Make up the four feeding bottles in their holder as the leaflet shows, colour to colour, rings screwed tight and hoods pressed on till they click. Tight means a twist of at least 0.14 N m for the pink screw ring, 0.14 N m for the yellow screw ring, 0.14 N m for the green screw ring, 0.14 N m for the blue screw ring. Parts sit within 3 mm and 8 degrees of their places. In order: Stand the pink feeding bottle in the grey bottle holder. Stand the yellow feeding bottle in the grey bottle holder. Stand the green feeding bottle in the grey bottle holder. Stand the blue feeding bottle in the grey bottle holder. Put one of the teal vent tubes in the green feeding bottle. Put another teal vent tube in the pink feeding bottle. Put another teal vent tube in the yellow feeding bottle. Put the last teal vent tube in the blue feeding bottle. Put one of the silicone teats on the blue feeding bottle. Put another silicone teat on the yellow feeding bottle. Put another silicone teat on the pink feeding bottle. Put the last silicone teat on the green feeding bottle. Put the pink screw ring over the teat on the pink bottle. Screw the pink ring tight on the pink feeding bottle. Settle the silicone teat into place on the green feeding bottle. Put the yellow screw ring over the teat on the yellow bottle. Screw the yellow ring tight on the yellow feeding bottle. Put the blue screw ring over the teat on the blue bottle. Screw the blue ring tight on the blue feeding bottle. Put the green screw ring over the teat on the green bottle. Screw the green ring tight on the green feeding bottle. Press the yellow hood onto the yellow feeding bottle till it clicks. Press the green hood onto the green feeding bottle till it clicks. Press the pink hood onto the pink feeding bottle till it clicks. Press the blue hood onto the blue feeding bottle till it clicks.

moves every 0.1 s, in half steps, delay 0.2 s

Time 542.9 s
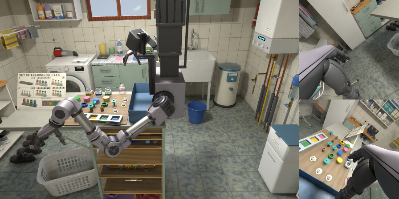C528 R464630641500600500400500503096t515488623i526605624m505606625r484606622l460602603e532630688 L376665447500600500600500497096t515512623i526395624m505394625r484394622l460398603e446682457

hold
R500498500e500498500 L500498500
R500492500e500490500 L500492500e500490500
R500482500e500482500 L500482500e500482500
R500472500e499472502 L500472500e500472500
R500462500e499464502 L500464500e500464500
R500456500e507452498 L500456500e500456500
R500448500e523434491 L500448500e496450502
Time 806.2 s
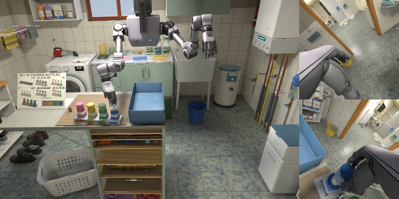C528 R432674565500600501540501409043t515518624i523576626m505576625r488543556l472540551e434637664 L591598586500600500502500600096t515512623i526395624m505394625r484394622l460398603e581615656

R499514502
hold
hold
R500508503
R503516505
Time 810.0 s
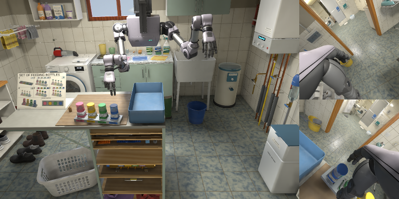C528 R433659580500600499511499401080t515499624i525594626m505595625r489540566l473537560e442646674 L591598586500600500502500600096t515512623i526395624m505394625r484394622l460398603e581615656

hold
hold
hold
hold
hold
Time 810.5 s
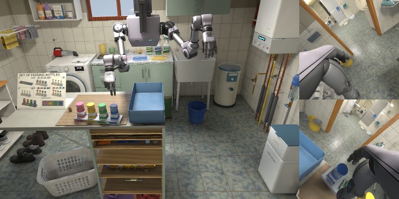C528 R433659580500600499511499401080t515499624i525594626m505595625r489540566l473537560e442646674 L591598586500600500502500600096t515512623i526395624m505394625r484394622l460398603e581615656

done
